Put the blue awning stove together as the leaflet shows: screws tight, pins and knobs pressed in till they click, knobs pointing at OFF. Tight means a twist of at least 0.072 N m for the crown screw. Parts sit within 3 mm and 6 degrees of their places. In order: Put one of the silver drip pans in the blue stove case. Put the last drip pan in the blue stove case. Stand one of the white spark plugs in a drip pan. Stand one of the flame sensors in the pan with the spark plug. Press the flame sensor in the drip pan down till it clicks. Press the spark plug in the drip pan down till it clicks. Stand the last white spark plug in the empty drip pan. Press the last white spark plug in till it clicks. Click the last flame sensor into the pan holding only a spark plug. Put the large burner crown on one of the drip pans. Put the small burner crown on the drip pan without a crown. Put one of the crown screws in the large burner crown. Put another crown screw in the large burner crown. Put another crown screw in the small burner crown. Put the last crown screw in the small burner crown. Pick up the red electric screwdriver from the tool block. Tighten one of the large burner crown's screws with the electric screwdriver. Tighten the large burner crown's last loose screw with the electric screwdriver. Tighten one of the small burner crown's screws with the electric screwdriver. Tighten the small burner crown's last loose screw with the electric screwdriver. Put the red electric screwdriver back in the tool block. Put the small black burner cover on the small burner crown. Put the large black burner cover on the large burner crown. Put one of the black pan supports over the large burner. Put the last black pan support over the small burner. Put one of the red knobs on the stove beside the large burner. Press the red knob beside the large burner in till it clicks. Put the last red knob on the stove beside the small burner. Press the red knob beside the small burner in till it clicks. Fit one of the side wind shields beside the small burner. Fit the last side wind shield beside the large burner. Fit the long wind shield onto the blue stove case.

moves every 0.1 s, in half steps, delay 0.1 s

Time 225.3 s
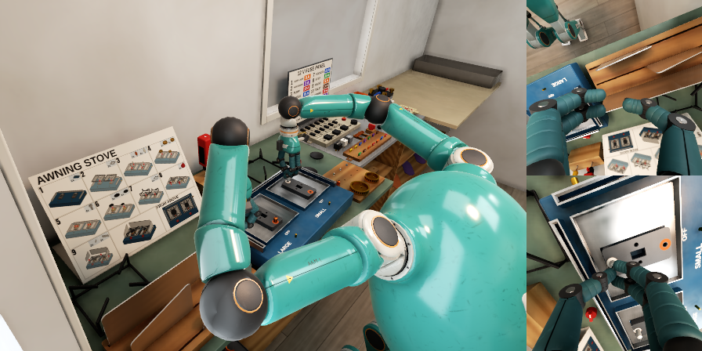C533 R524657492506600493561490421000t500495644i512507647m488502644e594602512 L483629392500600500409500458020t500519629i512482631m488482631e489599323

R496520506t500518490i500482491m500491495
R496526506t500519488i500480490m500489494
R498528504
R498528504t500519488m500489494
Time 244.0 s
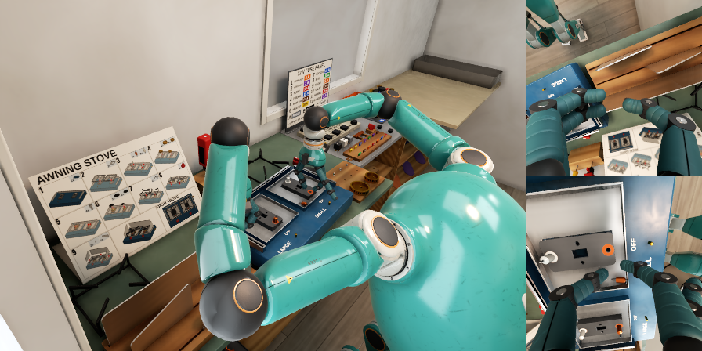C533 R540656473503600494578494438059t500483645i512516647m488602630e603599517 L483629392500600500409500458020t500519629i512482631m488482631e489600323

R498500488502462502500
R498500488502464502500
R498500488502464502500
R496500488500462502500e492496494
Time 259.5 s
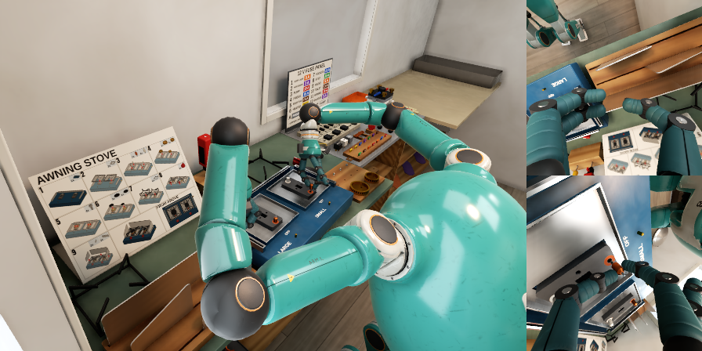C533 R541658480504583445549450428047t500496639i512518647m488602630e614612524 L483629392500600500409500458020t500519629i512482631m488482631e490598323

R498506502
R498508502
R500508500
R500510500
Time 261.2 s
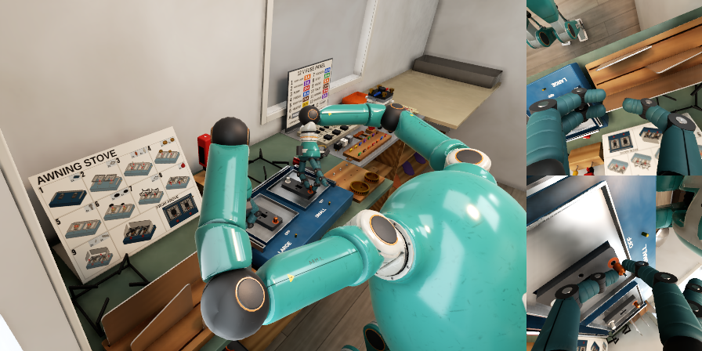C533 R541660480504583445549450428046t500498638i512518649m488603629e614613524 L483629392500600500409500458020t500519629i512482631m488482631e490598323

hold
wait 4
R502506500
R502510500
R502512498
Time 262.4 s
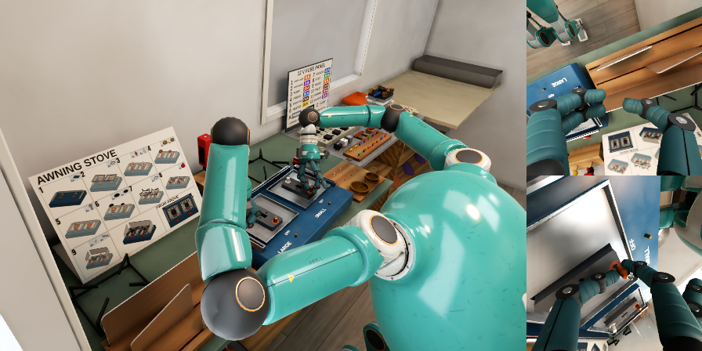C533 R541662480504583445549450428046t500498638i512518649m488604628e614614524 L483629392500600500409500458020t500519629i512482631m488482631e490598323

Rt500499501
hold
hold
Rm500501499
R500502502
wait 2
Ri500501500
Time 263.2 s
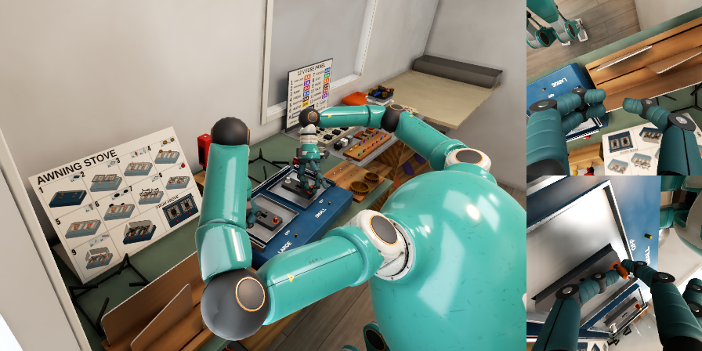C533 R541662480504583445549450428046t500498638i512518649m488603628e614614524 L483629392500600500409500458020t500519629i512482631m488482631e490598323

hold
Ri500501500
Ri500501500
Ri500501500
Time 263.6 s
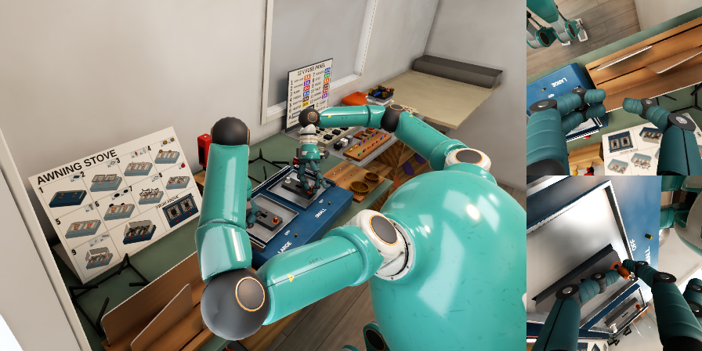C533 R541662480504583445549450428047t500498638i512520650m488603628e614614524 L483629392500600500409500458020t500519629i512482631m488482631e490598323

Ri500501500
Ri500501500
Ri500501500
Ri500502500
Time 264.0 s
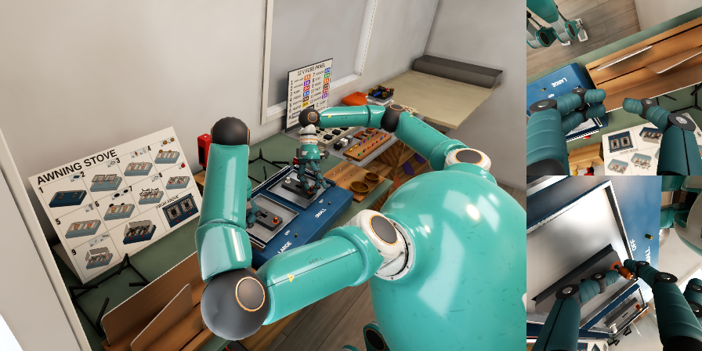C533 R541663480504583445549450428048t500498639i512521650m488603628e614614524 L483629392500600500409500458020t500519629i512482631m488482631e490598323

hold
hold
hold
hold
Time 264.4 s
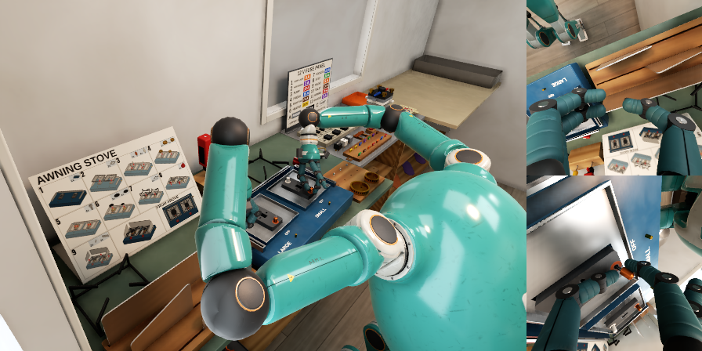C533 R541663480504583445549450428048t500498639i512523650m488603628e614614524 L483629392500600500409500458020t500519629i512482631m488482631e490598323

hold
hold
hold
hold
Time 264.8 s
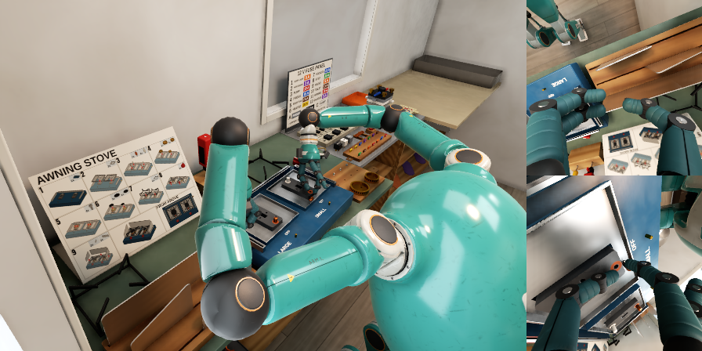C533 R541662480504583445549450428049t500498639i512523650m488603628e614614524 L483629392500600500409500458020t500519629i512482631m488482631e490598323

R498486498
R498474496502500500500
R498476492512502500500i500501500
R498484488522504500500
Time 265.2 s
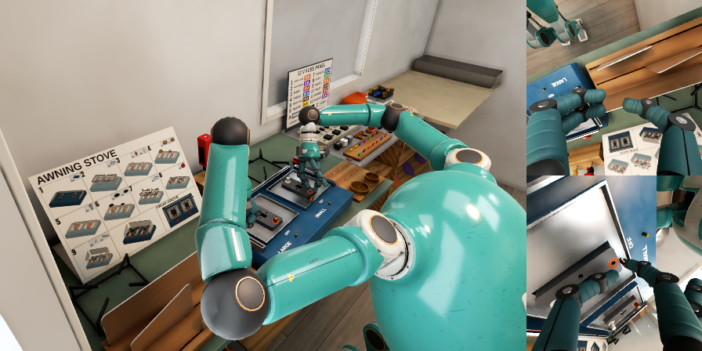C533 R541660480504584445549451428049t500498639i512523650m488603628e613613524 L483629392500600500409500458020t500519629i512482631m488482631e490598323

R498488484530506500500
R498490480534506500500i500501500
R496488480534506500500i500501500
R496488480534506500500i500501500
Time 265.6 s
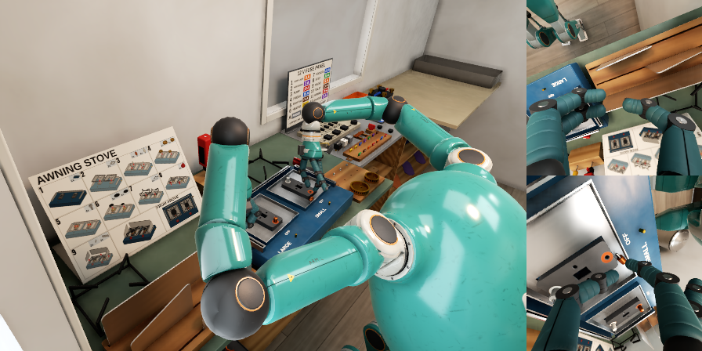C533 R541657477502593464546467417049t500498639i512524650m488603628e612605522 L483629392500600500409500458020t500519629i512482631m488482631e490598323

R496490478534506500500i500501500
R496490478534506500500i500501500e470452472
R496490482530504500500i500501500
R498492486522504500500i500501500
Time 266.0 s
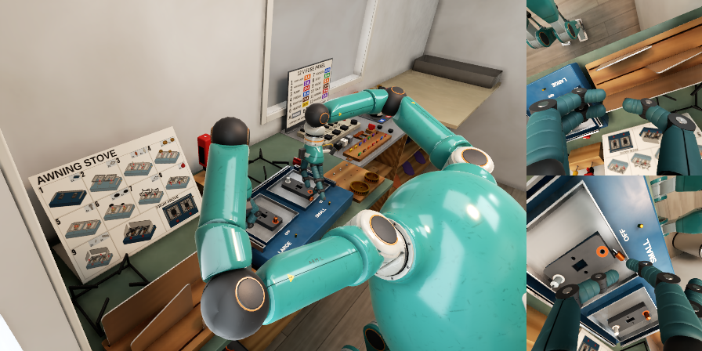C533 R540655473500599489542490410050t500498639i512525650m488603628e606595517 L483629392500600500409500458020t500519629i512482631m488482631e490599323

R498496492512502500500i500501500
R500500498i500501500
Ri500501500
Ri500501500
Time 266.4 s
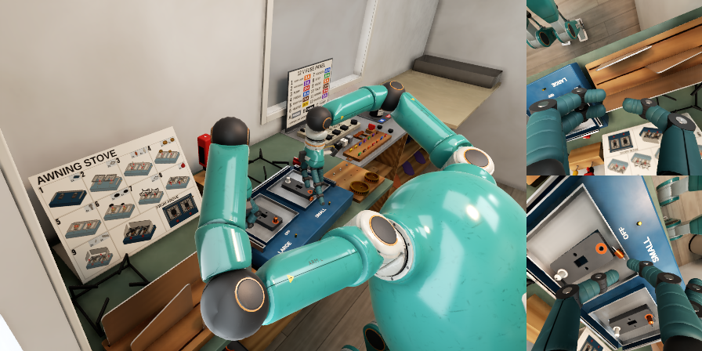C533 R539654471500600501541501409050t500498639i512526650m488603628e602591514 L483629392500600500409500458020t500519629i512482631m488482631e490599323

Ri500501500
Ri500501500
Ri500501500
Ri500501500
R500502502i500501500
R498512508i500501500
R496524516i500501500
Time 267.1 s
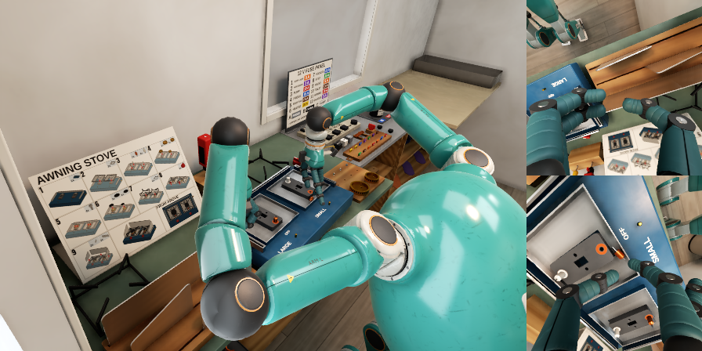C533 R539655472500600500541500409051t500498639i512528650m488603628e602591514 L483629392500600500409500458020t500519629i512482631m488482631e490599323

R496524516i500501500
R498518508
R500514502i500501500
R500514500
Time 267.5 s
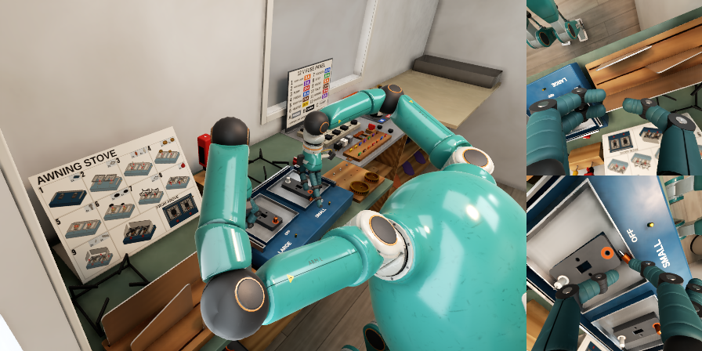C533 R539659474500600500541500409051t500498639i512529650m488603628e603594515 L483629392500600500409500458020t500519629i512482631m488482631e490599323

Ri500501500
hold
Ri500501500
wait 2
R498500502
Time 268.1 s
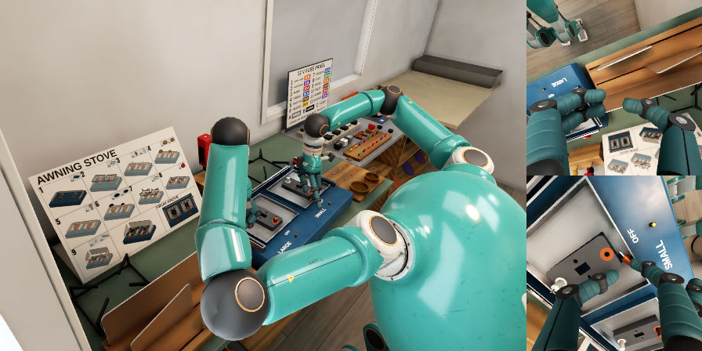C533 R539661474500600500541500409052t500497639i512530650m488603628e602595515 L483629392500600500409500458020t500519629i512482631m488482631e490599323

R494500504
R492502504
R492502504
R494500504i500501500
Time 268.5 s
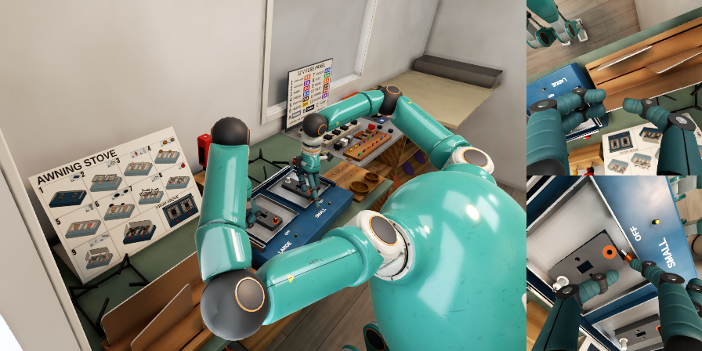C533 R537661475500600500541500409052t500497639i512530650m488603628e602595515 L483629392500600500409500458020t500519629i512482631m488482631e490599323

R494500504
R492500504i500501500
R492500502
hold
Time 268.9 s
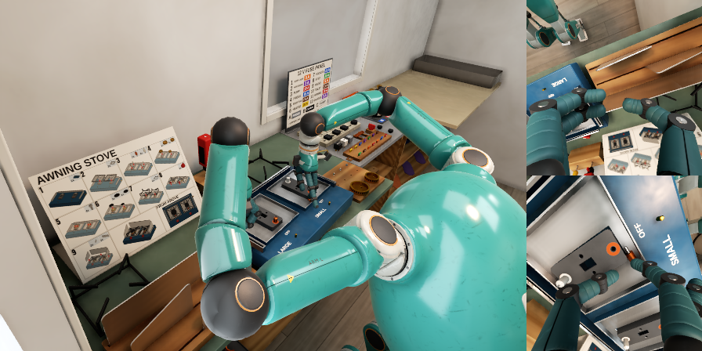C533 R536661476500600500541500409053t500497639i512531650m488603628e601596514 L483629392500600500409500458020t500519629i512482631m488482631e490599323

R498502500
hold
hold
hold
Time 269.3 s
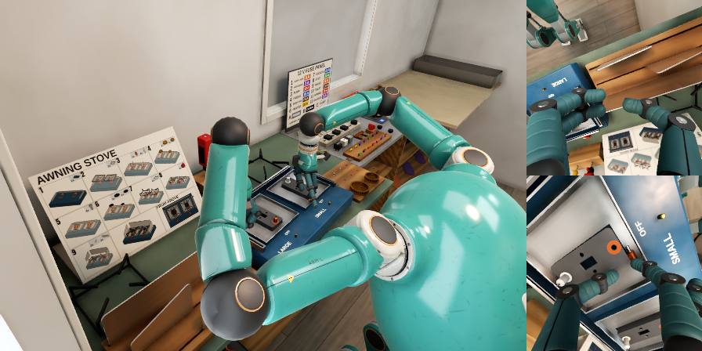C533 R535661476500600500541500409053t500497639i512531650m488603628e601596514 L483629392500600500409500458020t500519629i512482631m488482631e490599323

R498502498
R494502494
R492502492
R492500492
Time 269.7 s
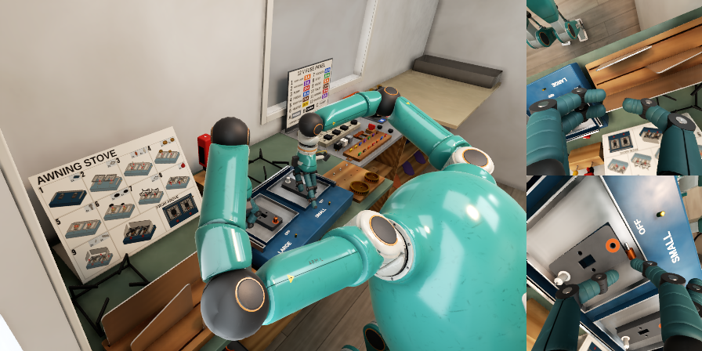C533 R534661475500600500541500409053t500497639i512531650m488603628e599596514 L483629392500600500409500458020t500519629i512482631m488482631e490599323

R494500492
R494500490
R492500490
R490498490
